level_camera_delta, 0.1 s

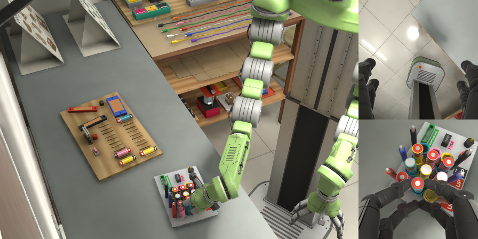R 32 1325 953, -38 84 39, 70 -1 71, 17, tips 19 -17 147, 18 16 147, -18 7 144, -18 -6 144. L 420 1255 819, 0 100 0, -93 0 36, 126, tips 18 74 147, 18 -74 147, -18 -74 147, -18 74 147. Base. Camera 1415, -1 70 72, 100 1 0

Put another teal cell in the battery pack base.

R500500500500500500502t500499500i500502500m500501500r500499500 B500500500
